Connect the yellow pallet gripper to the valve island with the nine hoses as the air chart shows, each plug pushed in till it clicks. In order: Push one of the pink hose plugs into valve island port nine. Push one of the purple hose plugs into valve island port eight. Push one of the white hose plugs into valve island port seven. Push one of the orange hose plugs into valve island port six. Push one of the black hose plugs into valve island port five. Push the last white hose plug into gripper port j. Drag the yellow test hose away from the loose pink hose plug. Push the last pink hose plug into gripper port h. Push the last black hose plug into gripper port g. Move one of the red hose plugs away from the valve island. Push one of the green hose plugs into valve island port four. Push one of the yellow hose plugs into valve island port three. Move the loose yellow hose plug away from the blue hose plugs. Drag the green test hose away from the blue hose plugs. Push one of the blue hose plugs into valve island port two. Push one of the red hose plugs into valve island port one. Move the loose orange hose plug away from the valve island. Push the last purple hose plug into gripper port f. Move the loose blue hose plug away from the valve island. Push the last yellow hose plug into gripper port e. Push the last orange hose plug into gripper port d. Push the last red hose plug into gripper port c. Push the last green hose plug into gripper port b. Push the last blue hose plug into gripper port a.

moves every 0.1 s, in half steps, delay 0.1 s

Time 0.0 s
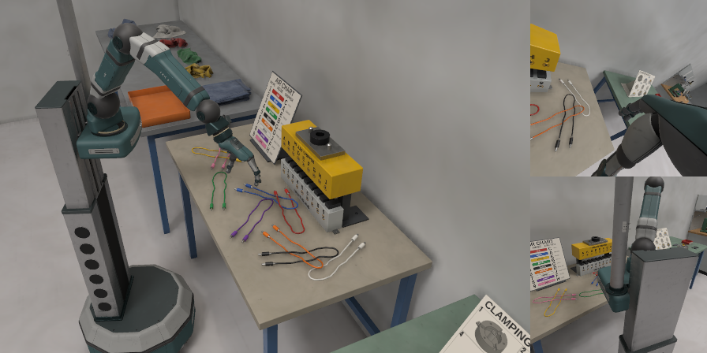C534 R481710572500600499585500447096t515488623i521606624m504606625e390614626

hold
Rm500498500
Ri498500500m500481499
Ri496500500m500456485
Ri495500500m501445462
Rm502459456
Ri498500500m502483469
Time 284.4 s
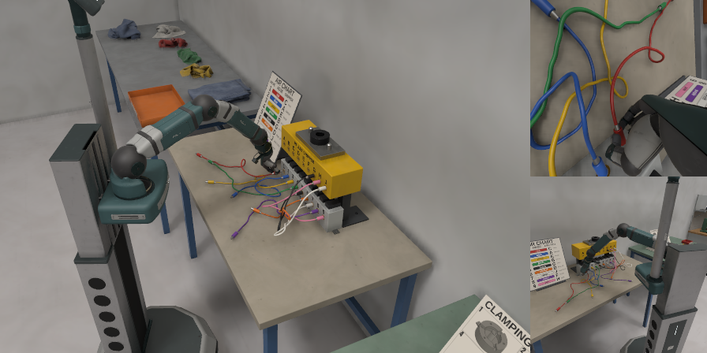C534 R511794699565573481462554575002t519534606i518557607m506545563e443682641

Ri499491495
hold
R500500500498498500500
R502500502494494503500
R504502501491492505500
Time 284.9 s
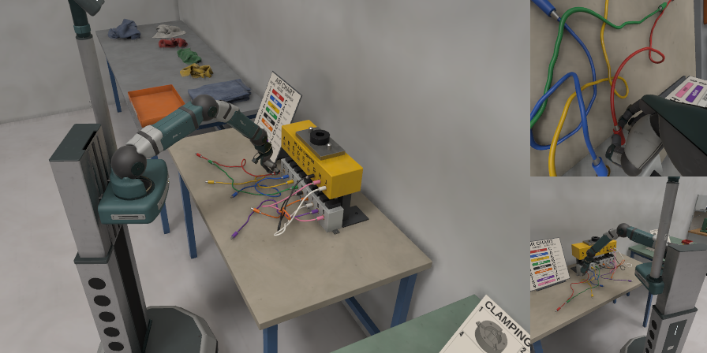C534 R511795699565573481461554574002t518534606i520558608m506545562e444683641

R507500503489492506500
R509500503493494505500
R510500502496498503500
R511498504
R509500505500500500500
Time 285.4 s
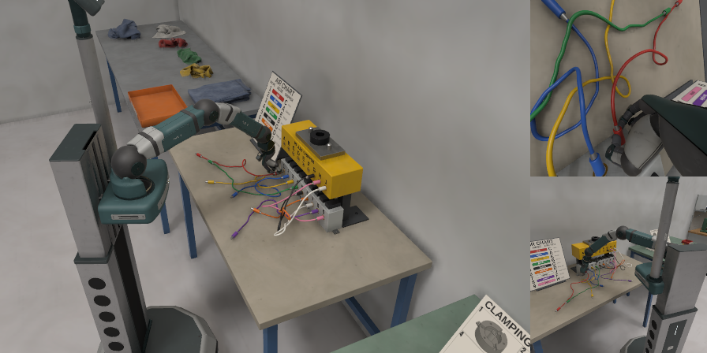C534 R513795699563574479455558568002t518534606i520558608m506545562e445688641

R509500505
R511498504t501511495i501489494m500500501
Rt501513494i501487493
Rt501515492i502486491
Rt501517491i502484490
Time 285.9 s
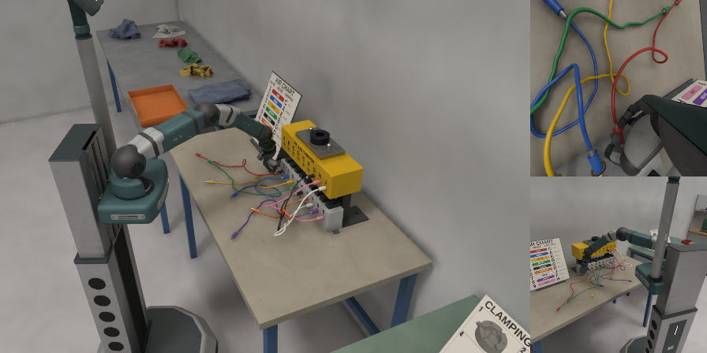C534 R514795700564574479455558568002t520534606i522557607m506545563e445689641

R507500503t501519489i501482488
Rt501520489
hold
hold
R496498499
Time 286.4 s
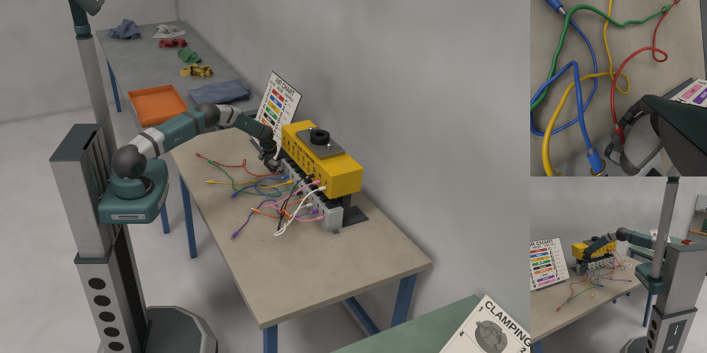C534 R515795700564574479455558568001t520535605i519557607m506545563e445690641

R491498495
R485498492t501518490i504483489
R485498492t501514493i503486492m500500499
Rt500510495i502490494m500501498
Rt500508496i502491495m500500499
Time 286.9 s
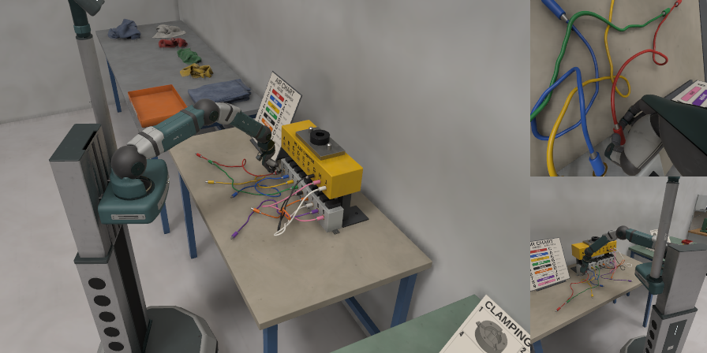C534 R512795699564574479455558568002t520534606i518557607m506545562e444686641

hold
hold
R500500502502500498500
R503500504505498495500
R507498505
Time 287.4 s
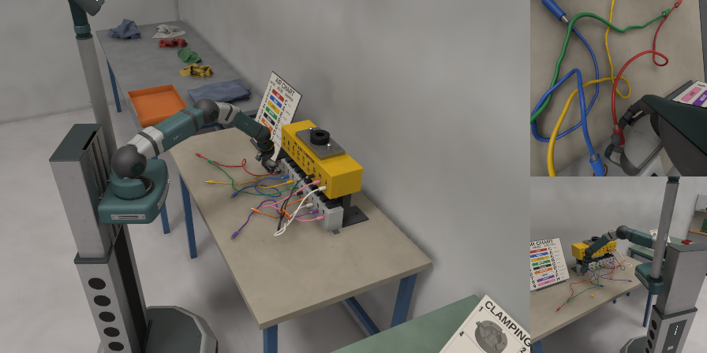C534 R512795699564574479455558569002t520534606i519558607m506545562e444686641

R511498504
R510500502500500500500
R509500503
R506498501
R506496501
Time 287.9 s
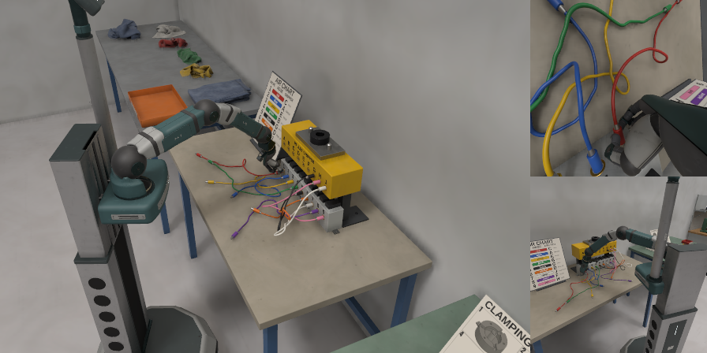C534 R514795700565573481456557569002t520534606i519558607m506545562e444687641

R506498501t500511495i502489494m500500501
Rt500513494i502487493
Rt501515492i502485491
Rt501517491i502483489
Rt502519489i504482488
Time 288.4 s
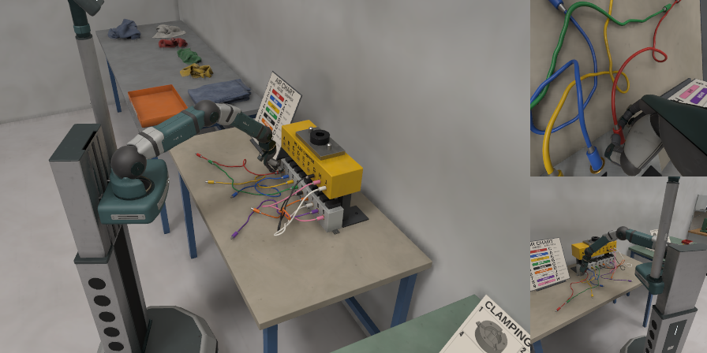C534 R515794700565573481456558569002t519534606i518558607m506545563e445688641

Rt501520488i504481487
hold
R509500503
R515500506
R517498507500500500500
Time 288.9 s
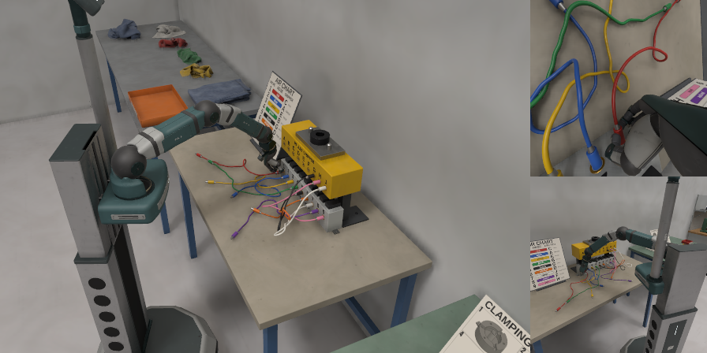C534 R516795700565573481456558569002t520535605i519557607m506545563e445690641

R520496509
R522496509
R520496509
R520494509
hold
